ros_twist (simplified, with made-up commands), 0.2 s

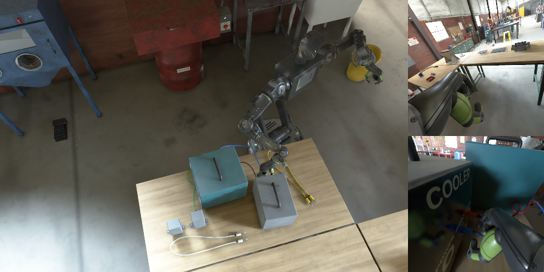R 392 -592 49, 39 -35 -85, -55 -83 9, 16, tips 17 25 106, 17 69 107, 6 44 74, -10 41 64, -21 39 59. L 400 299 337, 34 -24 -91, -91 -32 -26, 15, tips 17 -26 107, 17 -68 108, 6 -43 75, -10 -40 67, -21 -39 59. Base. Camera 874 -1317 2040, -43 26 -86, 60 80 -6

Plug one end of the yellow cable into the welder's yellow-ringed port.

right_twist: {linear: {x: 0.000, y: 0.000, z: 0.000}, angular: {x: 0.00, y: 0.00, z: 0.00}}
right_gripper: {position: 0.015}
right_thumb: {thumb_x: 0.000, thumb_y: 0.000, thumb_z: 0.000}
right_index: {index_x: 0.000, index_y: 0.000, index_z: 0.000}
right_middle: {middle_x: 0.000, middle_y: 0.000, middle_z: 0.000}
right_ring: {ring_x: 0.000, ring_y: 0.000, ring_z: 0.008}
right_little: {little_x: 0.000, little_y: 0.000, little_z: 0.000}
left_twist: {linear: {x: 0.000, y: 0.000, z: 0.000}, angular: {x: 0.00, y: 0.00, z: 0.00}}
left_gripper: {position: 0.015}
left_thumb: {thumb_x: 0.000, thumb_y: 0.000, thumb_z: 0.000}
left_index: {index_x: 0.000, index_y: 0.000, index_z: 0.000}
left_middle: {middle_x: 0.000, middle_y: 0.000, middle_z: 0.000}
left_ring: {ring_x: 0.000, ring_y: 0.000, ring_z: 0.000}
left_little: {little_x: 0.000, little_y: 0.000, little_z: 0.000}
cmd_vel: {linear: {x: 0.000, y: 0.000}, angular: {z: 0.00}}
